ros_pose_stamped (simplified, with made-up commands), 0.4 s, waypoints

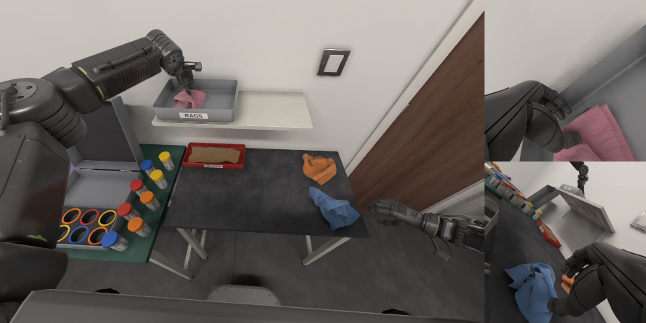R 398 -443 106, 28 41 -87, 48 72 50, 40, tips 13 13 105, 17 66 105, 3 66 105, -11 66 102, -23 68 92. L 731 228 368, 10 1 -99, -99 -10 -10, 28, tips 13 -19 104, 18 -60 105, 3 -59 105, -11 -59 102, -23 -60 92. Base. Camera 130 3 709, 63 4 -78, 6 -100 0
right_pose: {position: {x: 0.3980, y: -0.4430, z: 0.1063}, orientation: {x: 0.281, y: 0.924, z: 0.247, w: 0.077}}
right_gripper: {position: 0.0403}
right_thumb: {thumb_x: 0.0126, thumb_y: 0.0128, thumb_z: 0.1046}
right_index: {index_x: 0.0174, index_y: 0.0658, index_z: 0.1050}
right_middle: {middle_x: 0.0032, middle_y: 0.0656, middle_z: 0.1051}
right_ring: {ring_x: -0.0107, ring_y: 0.0660, ring_z: 0.1019}
right_little: {little_x: -0.0228, little_y: 0.0678, little_z: 0.0920}
left_pose: {position: {x: 0.7313, y: 0.2282, z: 0.3683}, orientation: {x: -0.742, y: 0.669, z: -0.035, w: 0.040}}
left_gripper: {position: 0.0276}
left_thumb: {thumb_x: 0.0127, thumb_y: -0.0194, thumb_z: 0.1045}
left_index: {index_x: 0.0179, index_y: -0.0597, index_z: 0.1054}
left_middle: {middle_x: 0.0034, middle_y: -0.0594, middle_z: 0.1052}
left_ring: {ring_x: -0.0108, ring_y: -0.0594, ring_z: 0.1020}
left_little: {little_x: -0.0232, little_y: -0.0604, little_z: 0.0922}
base: {forward: 0.0000, left: 0.0000, turn_left: 0.000}

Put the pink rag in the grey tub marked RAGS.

right_pose: {position: {x: 0.3977, y: -0.4431, z: 0.1064}, orientation: {x: 0.281, y: 0.924, z: 0.247, w: 0.077}}
right_gripper: {position: 0.0402}
right_thumb: {thumb_x: 0.0127, thumb_y: 0.0128, thumb_z: 0.1046}
right_index: {index_x: 0.0172, index_y: 0.0660, index_z: 0.1050}
right_middle: {middle_x: 0.0033, middle_y: 0.0652, middle_z: 0.1051}
right_ring: {ring_x: -0.0107, ring_y: 0.0662, ring_z: 0.1019}
right_little: {little_x: -0.0231, little_y: 0.0674, little_z: 0.0920}
left_pose: {position: {x: 0.7130, y: 0.2288, z: 0.4383}, orientation: {x: -0.742, y: 0.669, z: -0.034, w: 0.039}}
left_gripper: {position: 0.0343}
left_thumb: {thumb_x: 0.0128, thumb_y: -0.0156, thumb_z: 0.1041}
left_index: {index_x: 0.0179, index_y: -0.0628, index_z: 0.1054}
left_middle: {middle_x: 0.0034, middle_y: -0.0624, middle_z: 0.1050}
left_ring: {ring_x: -0.0107, ring_y: -0.0626, ring_z: 0.1019}
left_little: {little_x: -0.0233, little_y: -0.0637, little_z: 0.0921}
base: {forward: -0.0001, left: 0.0000, turn_left: 0.000}
